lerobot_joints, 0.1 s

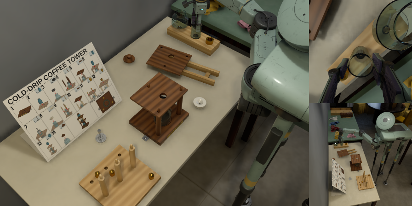R joints 70 95 -87 63 -87 95 -52, 737 -394 112, 0 1 -100, 71 -70 0, 53. Torso joints 611. Base. Camera 41 770 1156, 40 -48 -78, -76 -65 0
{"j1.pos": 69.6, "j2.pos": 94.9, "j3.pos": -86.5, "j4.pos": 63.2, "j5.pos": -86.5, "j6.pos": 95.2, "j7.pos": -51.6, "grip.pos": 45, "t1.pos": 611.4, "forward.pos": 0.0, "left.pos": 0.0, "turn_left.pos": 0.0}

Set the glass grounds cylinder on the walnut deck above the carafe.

{"j1.pos": 69.5, "j2.pos": 95.3, "j3.pos": -86.3, "j4.pos": 63.1, "j5.pos": -86.3, "j6.pos": 95.5, "j7.pos": -51.6, "grip.pos": 35, "t1.pos": 611.5, "forward.pos": 0.1, "left.pos": 0.0, "turn_left.pos": 0.0}
